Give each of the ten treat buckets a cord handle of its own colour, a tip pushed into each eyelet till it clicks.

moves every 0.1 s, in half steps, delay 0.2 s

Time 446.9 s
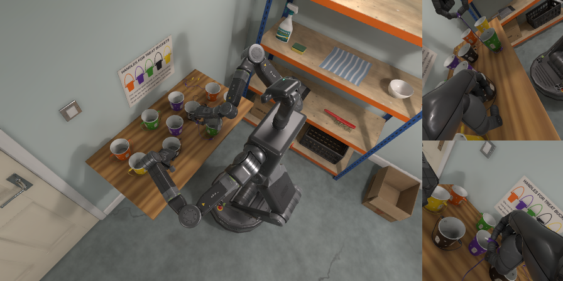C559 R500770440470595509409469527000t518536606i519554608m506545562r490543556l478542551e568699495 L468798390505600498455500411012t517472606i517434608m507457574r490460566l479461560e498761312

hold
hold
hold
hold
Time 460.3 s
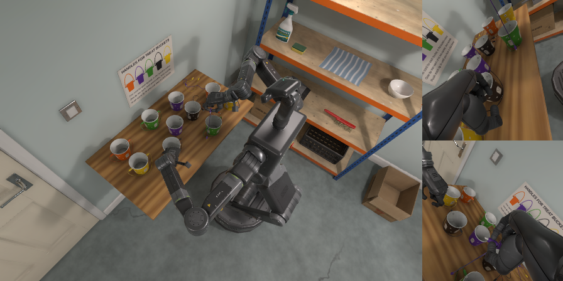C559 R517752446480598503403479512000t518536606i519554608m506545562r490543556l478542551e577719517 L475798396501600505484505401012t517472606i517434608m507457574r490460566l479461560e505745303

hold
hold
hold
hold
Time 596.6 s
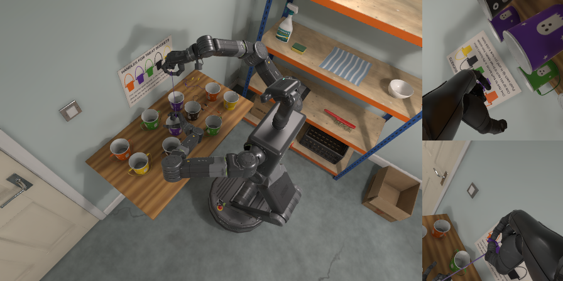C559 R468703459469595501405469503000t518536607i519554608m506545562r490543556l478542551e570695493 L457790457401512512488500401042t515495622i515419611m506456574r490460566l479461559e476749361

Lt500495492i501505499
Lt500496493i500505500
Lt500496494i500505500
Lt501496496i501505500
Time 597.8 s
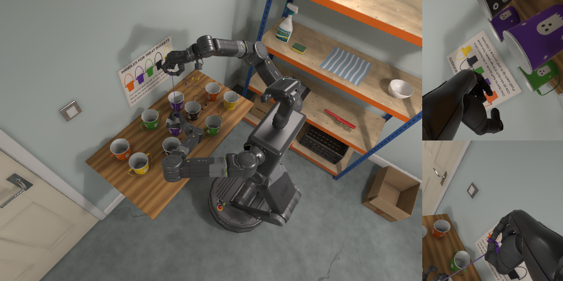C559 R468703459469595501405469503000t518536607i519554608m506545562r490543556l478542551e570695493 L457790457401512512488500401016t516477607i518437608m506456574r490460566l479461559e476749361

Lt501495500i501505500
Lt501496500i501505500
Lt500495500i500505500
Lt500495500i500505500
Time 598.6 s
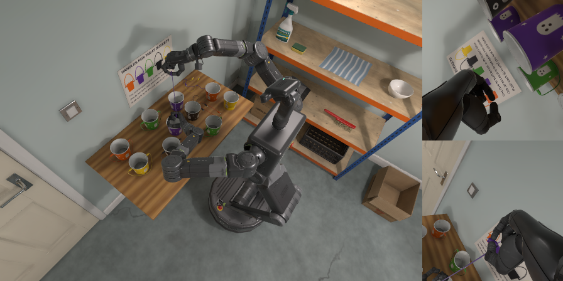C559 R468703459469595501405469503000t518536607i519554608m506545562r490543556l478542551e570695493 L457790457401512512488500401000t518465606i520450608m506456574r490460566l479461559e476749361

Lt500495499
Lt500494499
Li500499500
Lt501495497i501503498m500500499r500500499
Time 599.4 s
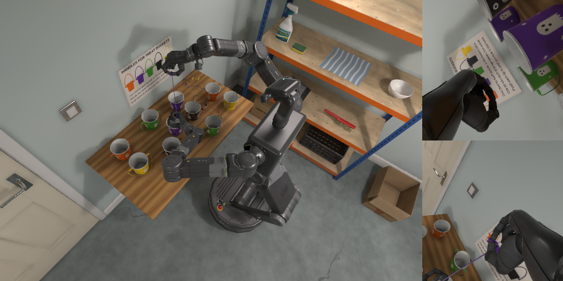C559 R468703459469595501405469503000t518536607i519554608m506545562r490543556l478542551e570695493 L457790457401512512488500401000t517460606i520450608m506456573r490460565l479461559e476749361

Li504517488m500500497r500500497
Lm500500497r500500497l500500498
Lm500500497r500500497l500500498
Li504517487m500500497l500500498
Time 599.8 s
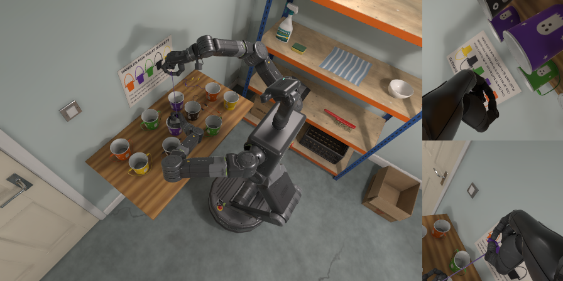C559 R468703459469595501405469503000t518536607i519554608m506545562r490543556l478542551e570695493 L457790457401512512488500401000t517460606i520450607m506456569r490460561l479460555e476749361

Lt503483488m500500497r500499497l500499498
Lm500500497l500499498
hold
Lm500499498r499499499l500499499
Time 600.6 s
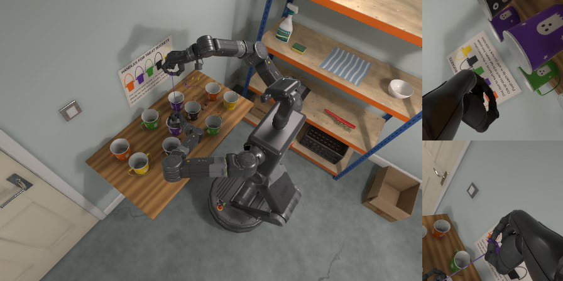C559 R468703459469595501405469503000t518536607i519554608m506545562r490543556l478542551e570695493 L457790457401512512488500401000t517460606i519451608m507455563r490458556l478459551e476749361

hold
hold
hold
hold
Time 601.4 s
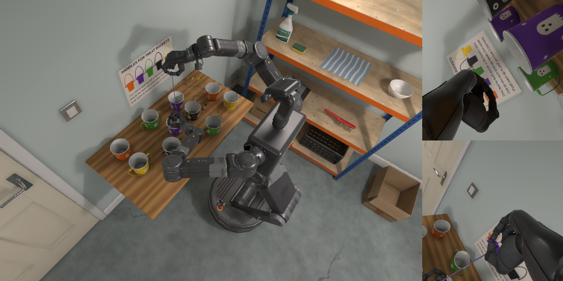C559 R468703459469595501405469503000t518536607i519554608m506545562r490543556l478542551e570695493 L457790457401512512488500401000t517460606i519451608m507455563r490457556l478458551e476749361

hold
hold
hold
hold
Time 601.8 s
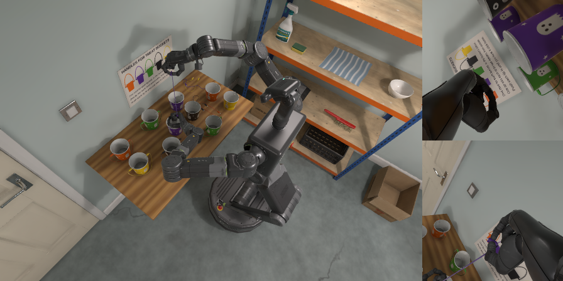C559 R468703459469595501405469503000t518536607i519554608m506545562r490543556l478542551e570695493 L457790457401512512488500401000t517460606i519451608m507455563r490457556l478458551e476749361

hold
hold
hold
hold
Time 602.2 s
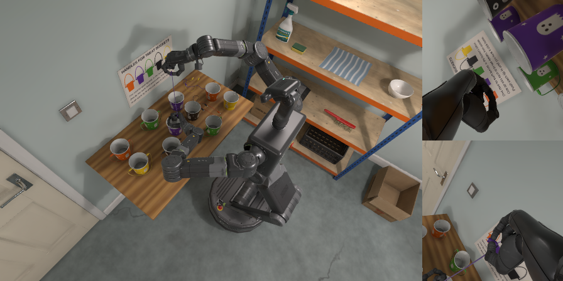C559 R468703459469595501405469503000t518536607i519554608m506545562r490543556l478542551e570695493 L457790457401512512488500401000t517460606i519451608m507455563r490457556l478458551e476749361

hold
hold
hold
hold
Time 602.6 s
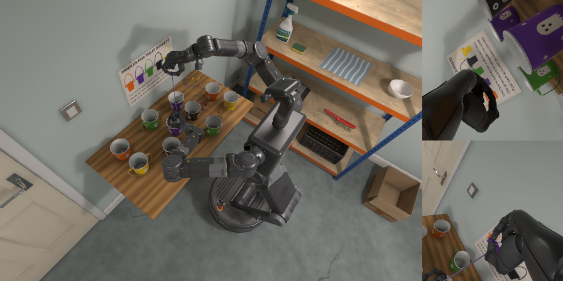C559 R468703459469595501405469503000t518536607i519554608m506545562r490543556l478542551e570695493 L457790457401512512488500401000t517460606i519451608m507455563r490457556l478458551e476749361

hold
hold
hold
hold
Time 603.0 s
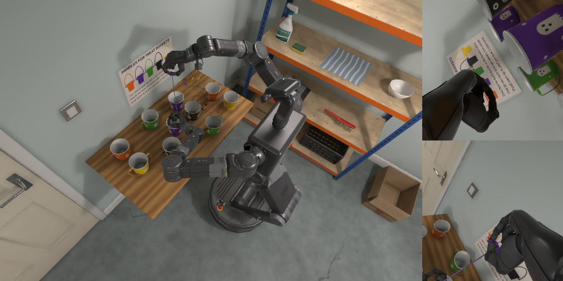C559 R468703459469595501405469503000t518536607i519554608m506545562r490543556l478542551e570695493 L457790457401512512488500401000t517460606i519451608m507455563r490457556l478458551e476749361

hold
hold
hold
hold
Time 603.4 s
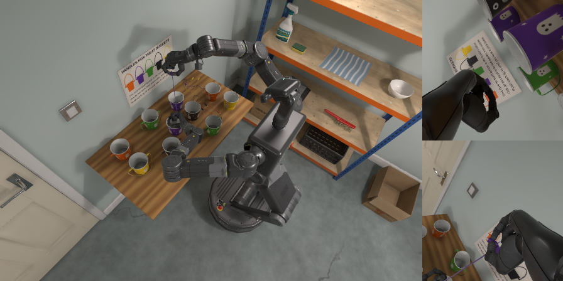C559 R468703459469595501405469503000t518536607i519554608m506545562r490543556l478542551e570695493 L457790457401512512488500401000t517460606i519451608m507455563r490457556l478458551e476749361

Rt501513493
hold
hold
hold
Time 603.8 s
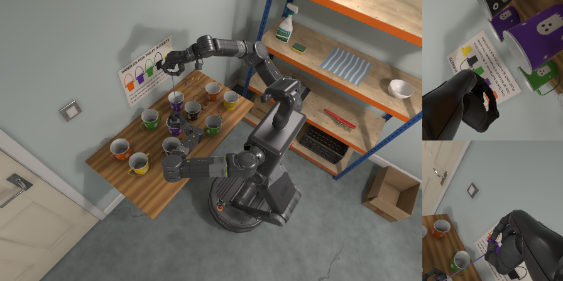C559 R468703459469595501405469503000t518536607i519554608m506545562r490543556l478542551e570695493 L457790457401512512488500401000t517460606i519451608m507455563r490457556l478458551e476749361

hold
hold
hold
hold
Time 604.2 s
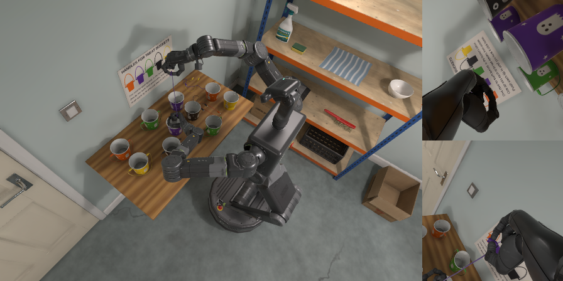C559 R468703459469595501405469503000t518536607i519554608m506545562r490543556l478542551e570695493 L457790457401512512488500401000t517460606i519451608m507455563r490457556l478458551e476749361

hold
hold
hold
hold
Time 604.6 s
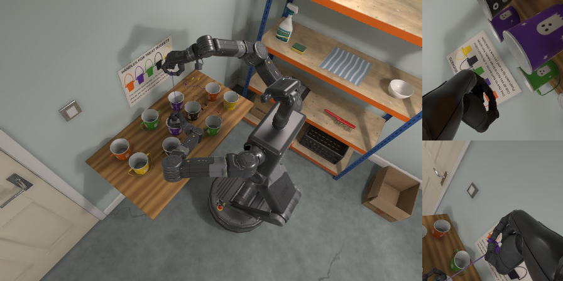C559 R468703459469595501405469503000t518536607i519554608m506545562r490543556l478542551e570695493 L457790457401512512488500401000t517460606i519451608m507455563r490457556l478458551e476749361

hold
hold
hold
hold
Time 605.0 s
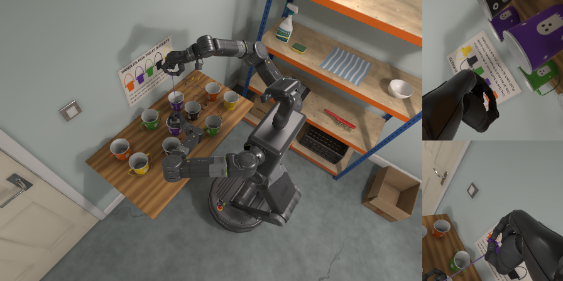C559 R468703459469595501405469503000t518536607i519554608m506545562r490543556l478542551e570695493 L457790457401512512488500401000t517460606i519451608m507455563r490457556l478458551e476749361

hold
hold
hold
hold
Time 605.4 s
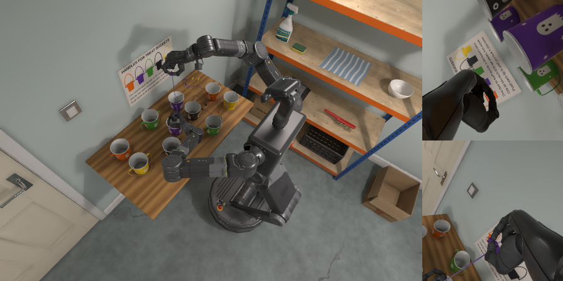C559 R468703459469595501405469503000t518536607i519554608m506545562r490543556l478542551e570695493 L457790457401512512488500401000t517460606i519451608m507455563r490457556l478458551e476749361

hold
hold
hold
hold
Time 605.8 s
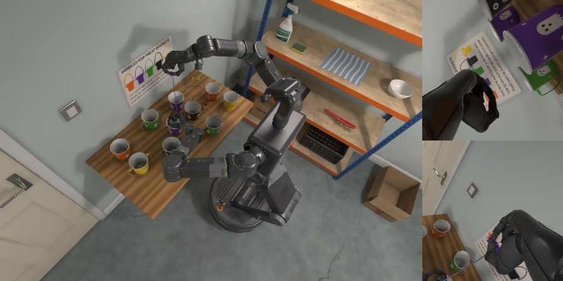C559 R468703459469595501405469503000t518536607i519554608m506545562r490543556l478542551e570695493 L457790457401512512488500401000t517460606i519451608m507455563r490457556l478458551e476749361

hold
hold
hold
hold
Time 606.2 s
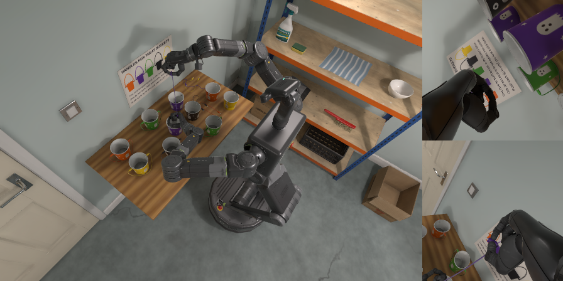C559 R468703459469595501405469503000t518536607i519554608m506545562r490543556l478542551e570695493 L457790457401512512488500401000t517460606i519451608m507455563r490457556l478458551e476749361

hold
hold
hold
hold
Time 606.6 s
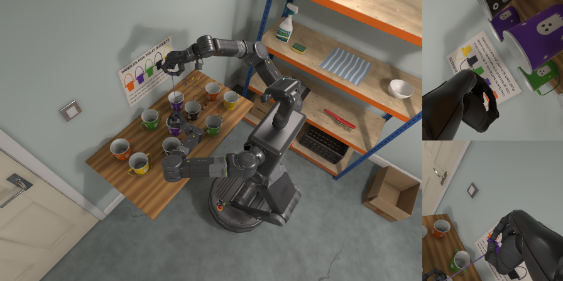C559 R468703459469595501405469503000t518536607i519554608m506545562r490543556l478542551e570695493 L457790457401512512488500401000t517460606i519451608m507455563r490457556l478458551e476749361

hold
hold
hold
hold
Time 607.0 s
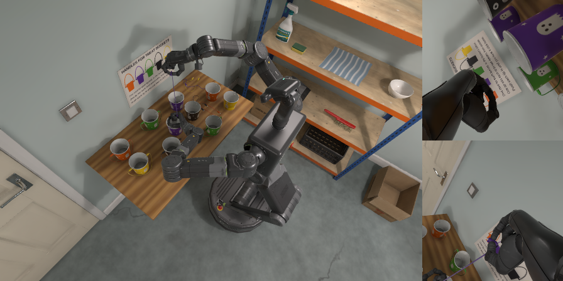C559 R468703459469595501405469503000t518536607i519554608m506545562r490543556l478542551e570695493 L457790457401512512488500401000t517460606i519451608m507455563r490457556l478458551e476749361

hold
hold
hold
hold
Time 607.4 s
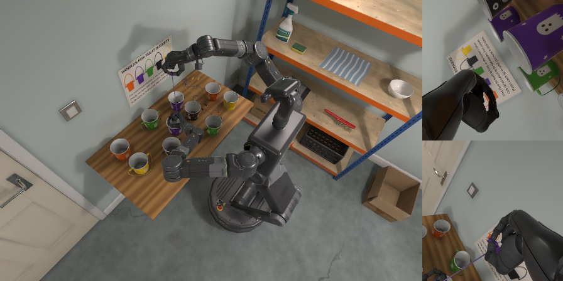C559 R468703459469595501405469503000t518536607i519554608m506545562r490543556l478542551e570695493 L457790457401512512488500401000t517460606i519451608m507455563r490457556l478458551e476749361

hold
hold
hold
hold
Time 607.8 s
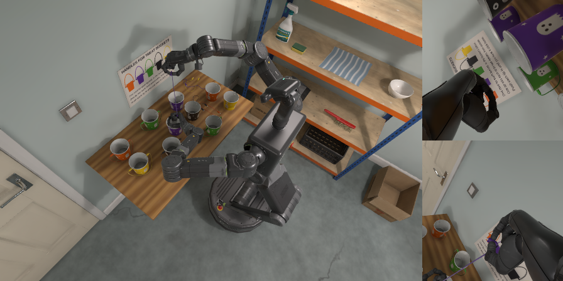C559 R468703459469595501405469503000t518536607i519554608m506545562r490543556l478542551e570695493 L457790457401512512488500401000t517460606i519451608m507455563r490457556l478458551e476749361

hold
hold
hold
hold
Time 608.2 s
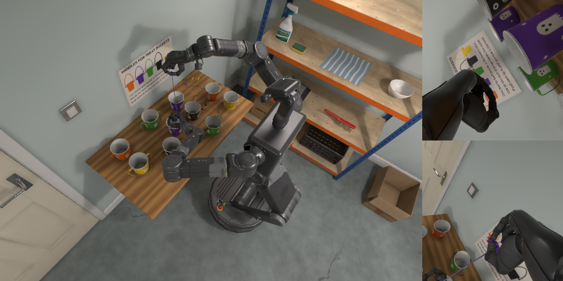C559 R468703459469595501405469503000t518536607i519554608m506545562r490543556l478542551e570695493 L457790457401512512488500401000t517460606i519451608m507455563r490457556l478458551e476749361

hold
hold
hold
hold
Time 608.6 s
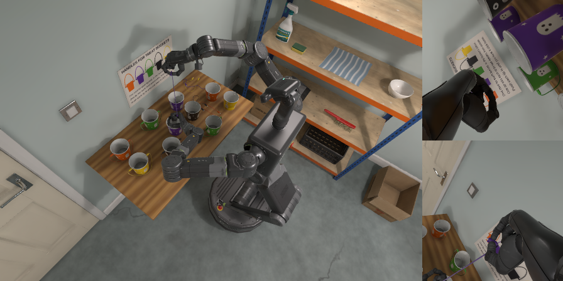C559 R468703459469595501405469503000t518536607i519554608m506545562r490543556l478542551e570695493 L457790457401512512488500401000t517460606i519451608m507455563r490457556l478458551e476749361

hold
hold
hold
hold
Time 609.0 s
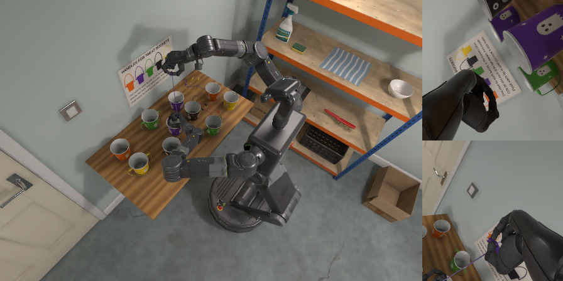C559 R468703459469595501405469503000t518536607i519554608m506545562r490543556l478542551e570695493 L457790457401512512488500401000t517460606i519451608m507455563r490457556l478458551e476749361

hold
hold
hold
hold
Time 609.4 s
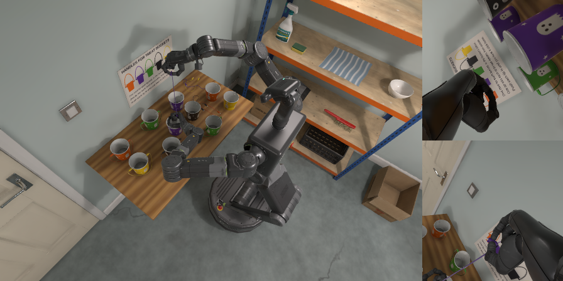C559 R468703459469595501405469503000t518536607i519554608m506545562r490543556l478542551e570695493 L457790457401512512488500401000t517460606i519451608m507455563r490457556l478458551e476749361

hold
hold
hold
hold
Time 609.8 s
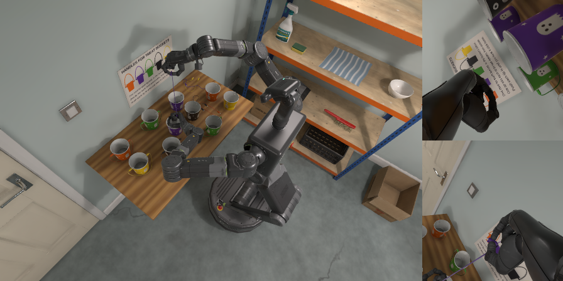C559 R468703459469595501405469503000t518536607i519554608m506545562r490543556l478542551e570695493 L457790457401512512488500401000t517460606i519451608m507455563r490457556l478458551e476749361

hold
hold
hold
hold
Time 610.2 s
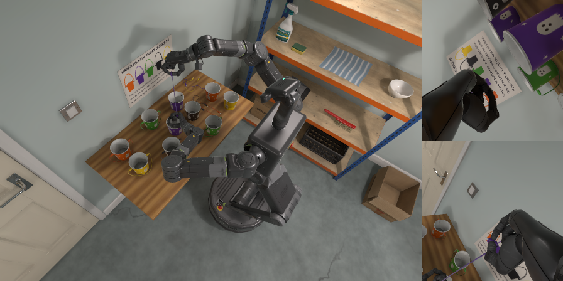C559 R468703459469595501405469503000t518536607i519554608m506545562r490543556l478542551e570695493 L457790457401512512488500401000t517460606i519451608m507455563r490457556l478458551e476749361

hold
hold
hold
hold
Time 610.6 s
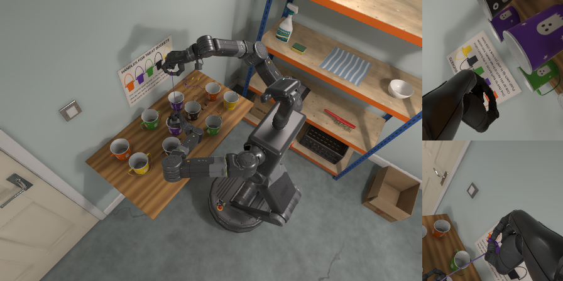C559 R468703459469595501405469503000t518536607i519554608m506545562r490543556l478542551e570695493 L457790457401512512488500401000t517460606i519451608m507455563r490457556l478458551e476749361

hold
hold
hold
hold
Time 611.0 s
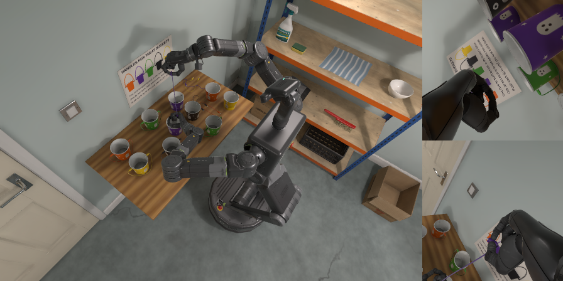C559 R468703459469595501405469503000t518536607i519554608m506545562r490543556l478542551e570695493 L457790457401512512488500401000t517460606i519451608m507455563r490457556l478458551e476749361

hold
R504496500
R504494500
hold
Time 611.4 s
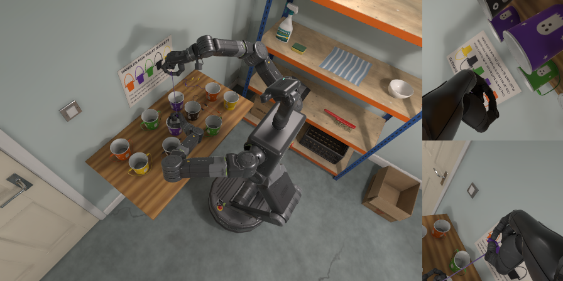C559 R468703459469595501405469503000t518536607i519554608m506545562r490543556l478542551e570695493 L457790457401512512488500401000t517460606i519451608m507455563r490457556l478458551e476749361

R504494500
hold
R504494500 Lt502486491i502511491
R504494500 Lm500500501
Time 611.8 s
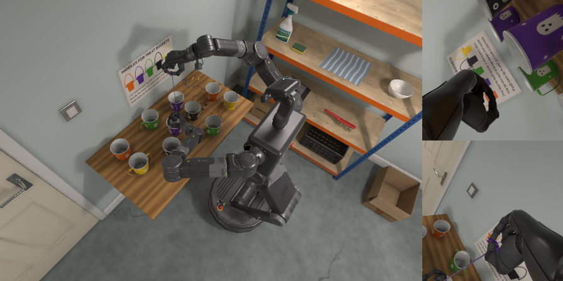C559 R468702459469595501405469503000t518536607i519554608m506545562r490543556l478542551e570695493 L457790457401512512488500401000t517460606i519451608m507455563r490457556l478458551e476749361

Li502512491r500500501l501501501
R504494502 Lt503484490i503514490
hold
R504494500 Lt503485490i503513490
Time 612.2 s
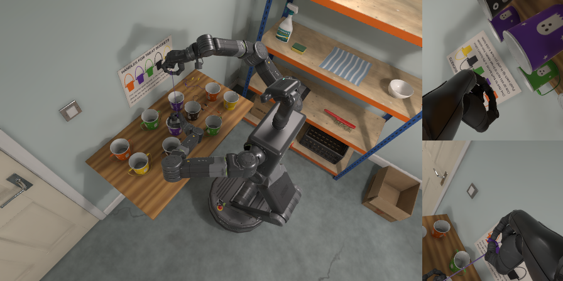C559 R468702459469595501405469503000t518536607i519554608m506545562r490543556l478542551e570695492 L457790457401512512488500401000t517460606i520450607m507455563r490457557l478458552e476749361

Lt503486491i503512491
hold
Lt503485490i503513490
hold
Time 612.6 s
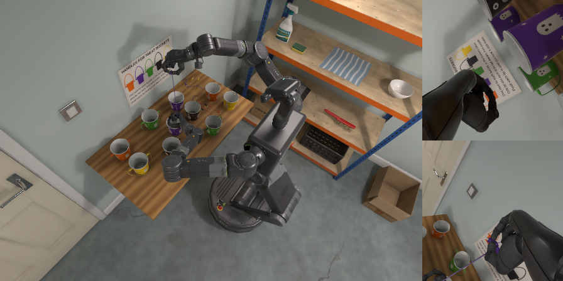C559 R468701459469595501405469503000t518536607i519554608m506545562r490543556l478542551e570695492 L457790457401512512488500401000t517460606i519450607m507455563r490457557l479459552e476749361

hold
hold
Rt500513493
hold
